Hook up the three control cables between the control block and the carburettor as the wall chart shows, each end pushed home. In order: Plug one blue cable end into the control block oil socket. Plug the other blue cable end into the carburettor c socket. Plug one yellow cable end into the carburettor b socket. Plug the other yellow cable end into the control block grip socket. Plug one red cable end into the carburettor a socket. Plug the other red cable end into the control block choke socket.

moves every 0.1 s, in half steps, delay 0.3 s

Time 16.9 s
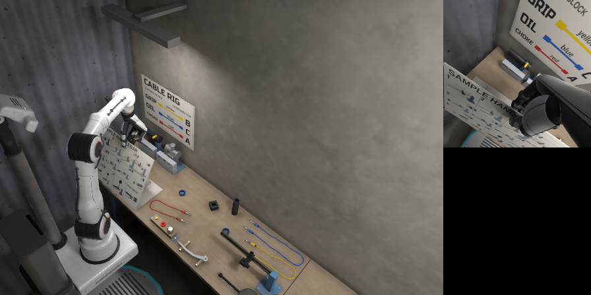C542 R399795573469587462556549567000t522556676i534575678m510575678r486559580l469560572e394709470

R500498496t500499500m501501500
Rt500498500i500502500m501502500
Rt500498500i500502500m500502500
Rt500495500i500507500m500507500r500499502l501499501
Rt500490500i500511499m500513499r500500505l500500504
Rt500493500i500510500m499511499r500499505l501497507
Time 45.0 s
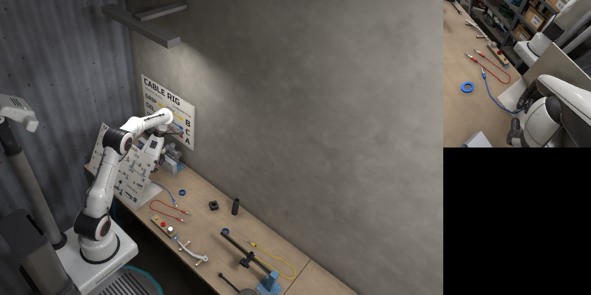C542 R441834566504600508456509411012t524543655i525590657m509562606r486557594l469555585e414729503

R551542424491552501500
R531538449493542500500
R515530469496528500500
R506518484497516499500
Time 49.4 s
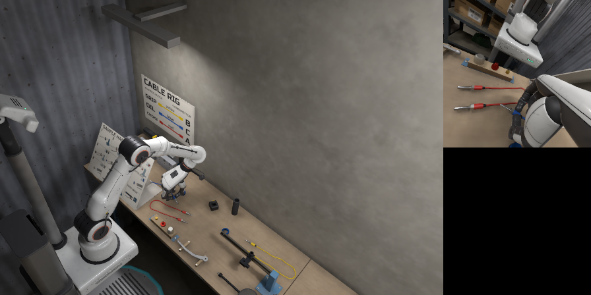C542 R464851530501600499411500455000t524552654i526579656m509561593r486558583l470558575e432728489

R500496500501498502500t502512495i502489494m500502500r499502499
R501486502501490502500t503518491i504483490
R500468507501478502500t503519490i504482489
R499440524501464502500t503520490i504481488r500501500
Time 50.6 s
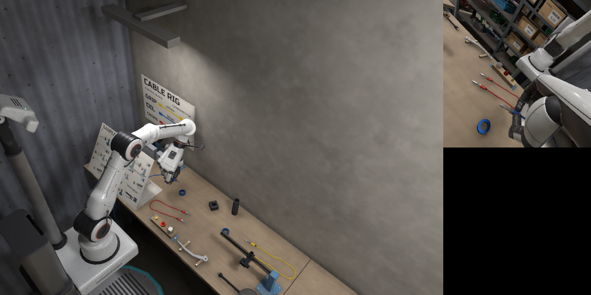C542 R462830546496600501456499410000t525553654i527579656m509564589r486561579l469559572e424727495

R461524539511440498500
R462526537511440498500
R461530535512440497500
R461536532513440499500
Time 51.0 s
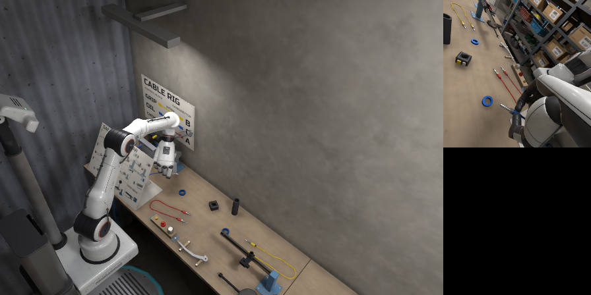C542 R455832557495600503500503400000t525553654i527579656m509564589r486561579l469559572e416727500

R464536528513442499500
R469536522513446499500
R478530517511454498500
R488520510509468499500
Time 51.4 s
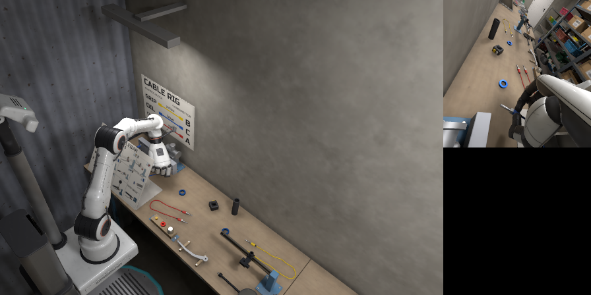C542 R447840565493599509544511411000t525553654i527579656m509564589r486561579l469559572e407724499

R495510503507480500500
R499504498
hold
Rt503518491i503480488
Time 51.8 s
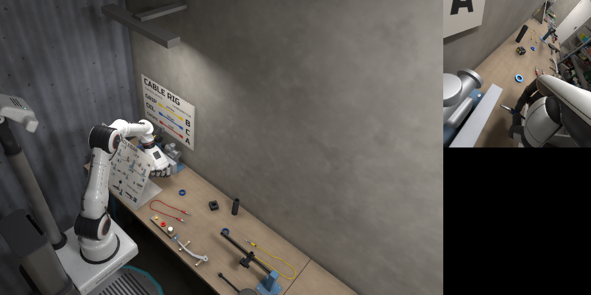C542 R442846569491599513568515429000t525553654i527579656m509564589r486561579l469559572e403722497

hold
hold
hold
R502498496
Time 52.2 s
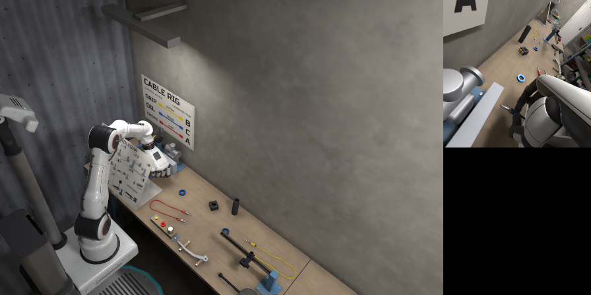C542 R442846569491599513570516430000t525553654i527579656m509564589r486561579l469559572e402721496

R504498495
hold
hold
R501500502500504500500
R504504507500506500500
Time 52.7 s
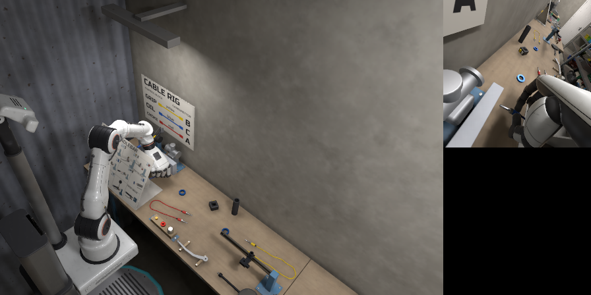C542 R442846569491599513570516430000t525553654i528579657m509564589r486561579l469559572e402721496

R505504508500506500500
R507500507500504500500
R509498506502502499500
R509498506
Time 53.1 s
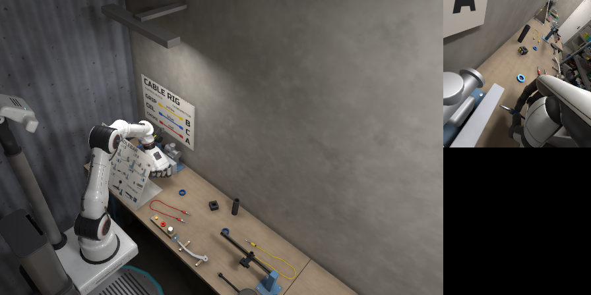C542 R443847570491599513568516429000t525553654i528579657m509564589r486561579l469559572e403722497

R510498508
R510498508
R510496508
R510496508
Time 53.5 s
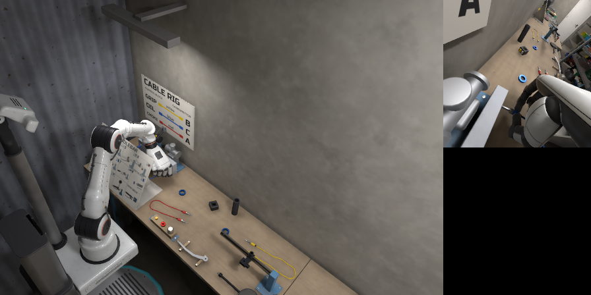C542 R444847572492599514567516427000t525553654i528579657m509564589r486561579l469559572e404723499

R510496508
R510498508
R506498506
hold
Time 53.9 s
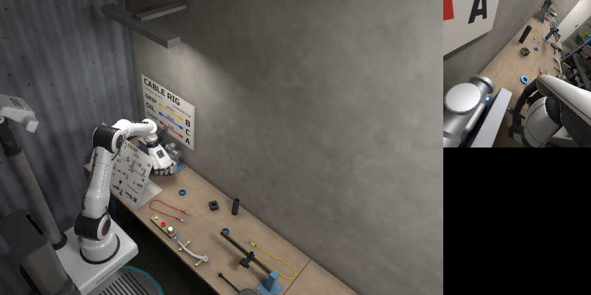C542 R446847574492599514567516427000t524553654i528579657m509564589r486561579l469559572e405725500

hold
R509496506
R512496511
R515498516t505518492i503480487
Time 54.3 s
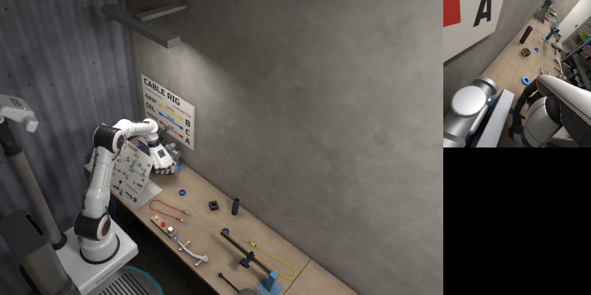C542 R447847575492599514567516427000t524553654i528579657m509564589r486561579l469559572e405725501

R519498519
R520496520t505519490i503481488
R517498515
R511498510500500500500
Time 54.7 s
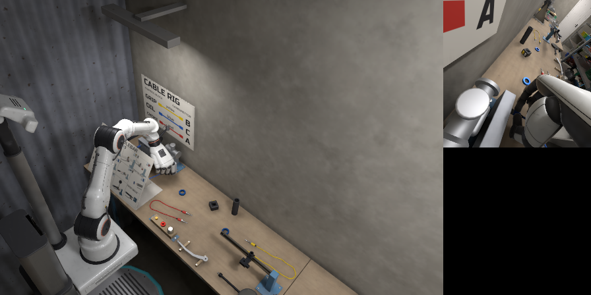C542 R448847576492599514566516427000t522554654i527579657m509564589r486561579l469559572e406726502

hold
R505498504
R501498497
R495498492
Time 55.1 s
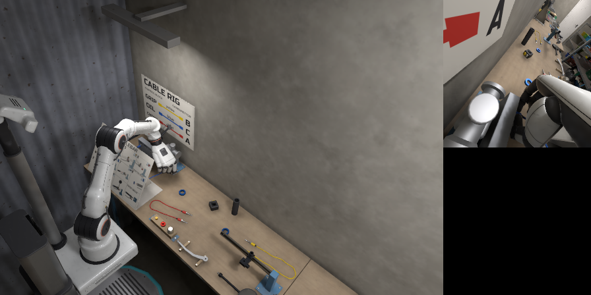C542 R450847578492599514566516427000t521554654i527579657m509564589r486561579l469559572e407728504

R492498488
hold
R493500490
hold
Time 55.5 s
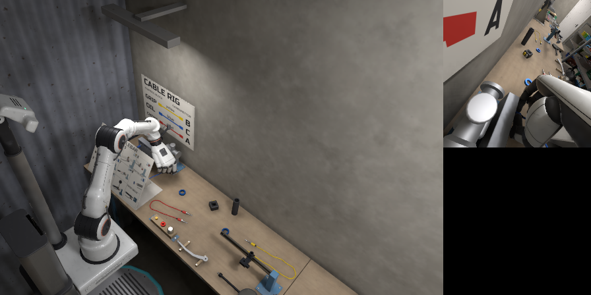C542 R450847578493599514566516427000t522554654i527579657m509564589r486561579l469559572e406727503

hold
Rt503517491i502483490
Rt501508497i501492496
Rt499500500i499500500
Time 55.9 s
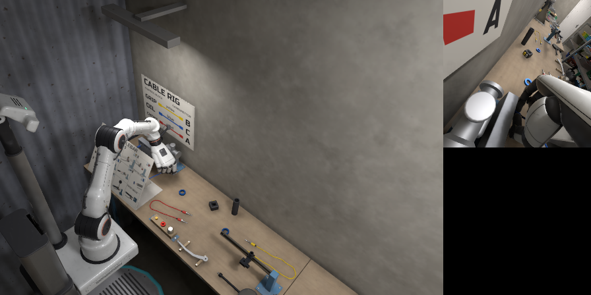C542 R450847578492599514567516427000t523553654i527579657m509564589r486561579l469559572e406726502

Rt499499500i498501500
Rt499498500i499502500
Rt499498500i499502500
Rt500496500i499504500
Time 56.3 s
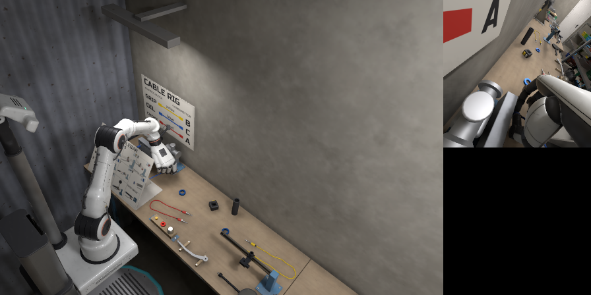C542 R449847577492599514567516427000t524553655i528579657m509564589r486561579l469559572e406726502

Rt501494500i499506500m500498507r500498506l501498505
Rt501496500i498505500m500499508r500498505
Rt501499500m500500508r500497510l501498508
Ri499500500m500500509r500500505
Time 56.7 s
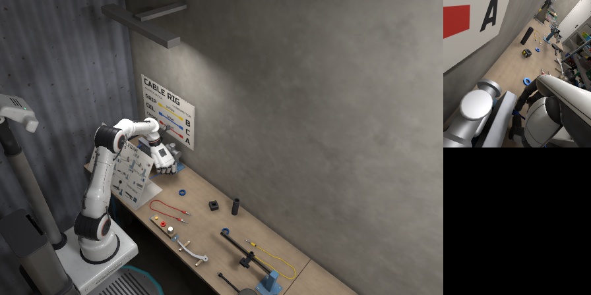C542 R449847577492599514567516427002t523550654i527582657m509564589r486561579l469559572e406726502

Rr500501505l500500504
Rt500501500m499500503r500500503l500500502
Rm499500503l500500502
Rr500499502
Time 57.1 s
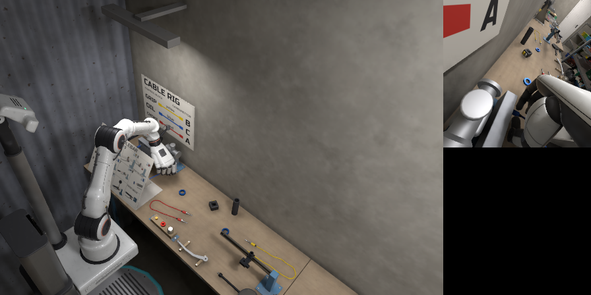C542 R449847577492599514567516427007t524546654i525587657m509563600r486558589l470556580e406726502

Rr500499502l501499502
hold
hold
R499496498
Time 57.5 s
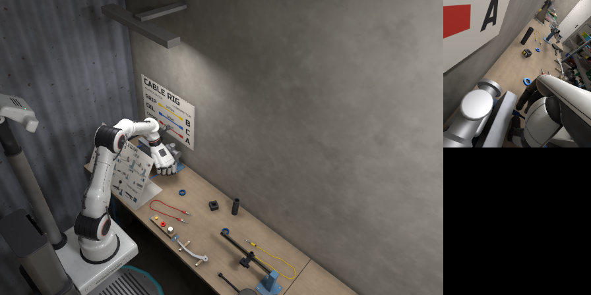C542 R449847577492599514567516427006t524547654i525587657m509562605r486558592l469556583e406726502

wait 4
Rt500503499i500496498m500500499r500500499l500500499
Rt500502500i500497499m500500501r499500500l500500501
Rt501503499i501496498m500500499r500500499l500500499
R500498496500498500500t500499501i500500501m500501500r499500500l501500500
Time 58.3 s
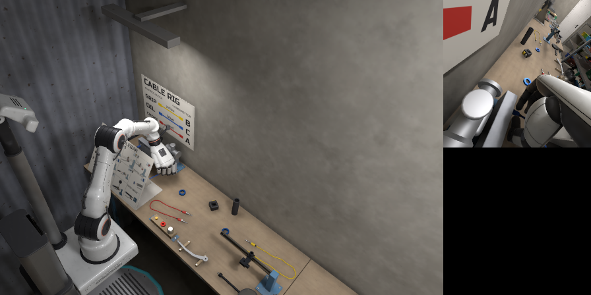C542 R449847577492599514567516427006t524547654i525587657m509562605r486557594l470555584e406726502

R497496492500494500500t500501500i500499500r500500501
R495496489500490500500t500499501i500501501m500500501r500500501l500500501
R492494488500488500500
R493494490500490500500
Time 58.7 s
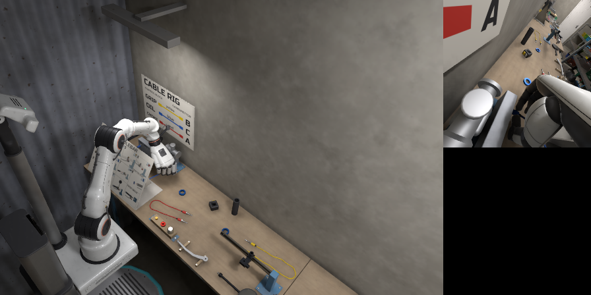C542 R449847577492599514567515428002t525549654i526584656m509562604r486557593l470555584e406726502

R496496493500494500500
hold
R501498497
hold
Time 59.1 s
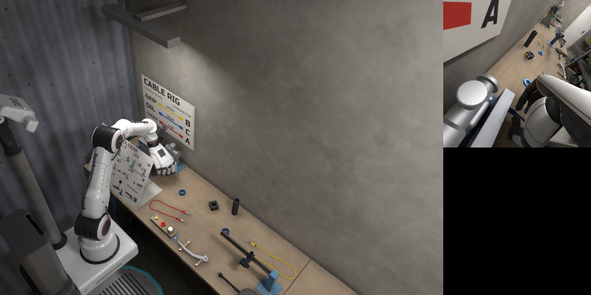C542 R447846575491599513573515433003t525549655i526585657m509562605r486557594l469555585e405724500

Rt500504500i500496500
Rt500505500i500495500
Rt500505500i500495500
Rt499504500i500495500
Rt500499500i501495500
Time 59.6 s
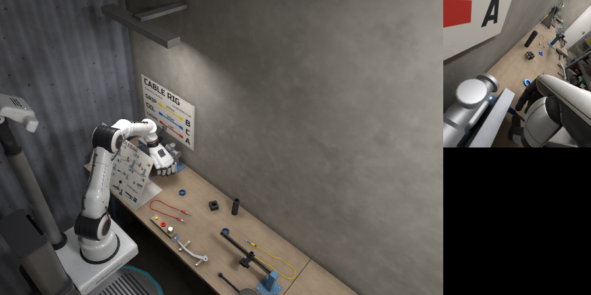C542 R447846575491599513573515433000t525551655i526583657m509562605r486557594l469555585e404724499

Rt500500499i500498499
Rt502508495i502492494m500500497r500500497l501501497
Rt503517491i503485490m500500495r500500496l501501496
R502498499t503520489i504482489r500500496
R506496506i503482488m500500495r500500496l501501496
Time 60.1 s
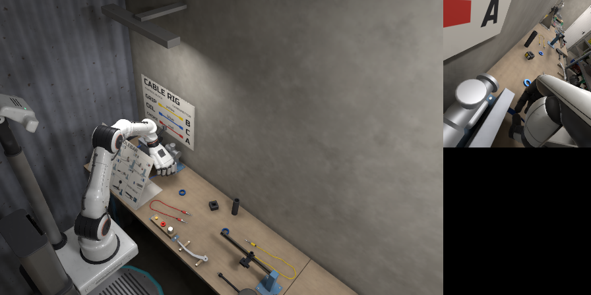C542 R447846575491599513573515433000t524553655i526578658m509562605r486557594l469555585e404724499

R511496510t503521489i504481488m500500496r500500496
R515494516i504481488m500500496r500501496l501501497
R519494519m500500496r500501496l500501497
R522494524i504480488m500500496r500501496l500501497
